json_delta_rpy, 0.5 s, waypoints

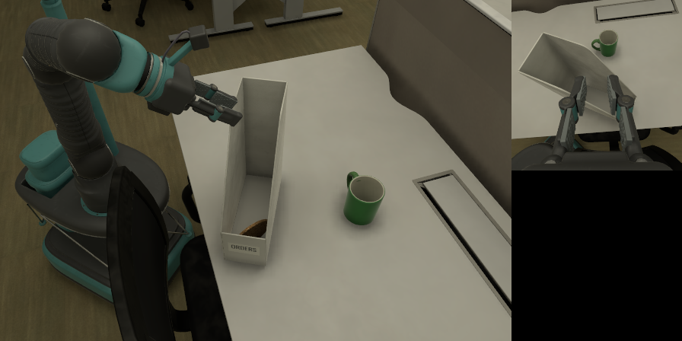R 597 -52 1060, 56 54 -63, 67 -74 -4, 27. Camera 878 -487 1508, -30 57 -76, 89 46 0

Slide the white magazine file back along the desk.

{"arm": {"position": {"x": -12.6, "y": 117.8, "z": 9.8}, "rotation": {"roll": 1.8, "pitch": -4.9, "yaw": -18.3}, "grip": 0.27}}
